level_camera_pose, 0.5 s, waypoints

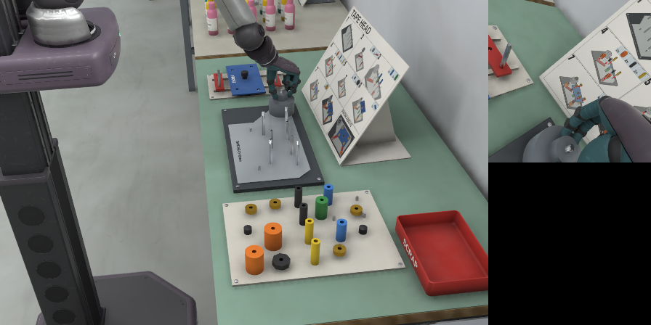R 82 775 1449, 0 100 -1, 85 1 52, 27, tips 15 25 124, 24 67 126, 5 66 125, -10 43 56, -22 42 51. Base. Camera 845, -2 57 82, 100 3 0
R521694612500600499585501552027t500500500i500500500m500500500r500500500l500500500 B500500500

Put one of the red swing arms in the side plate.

R520687619500600499590500545055t500488500i500515500m501515500r500498506l500498504
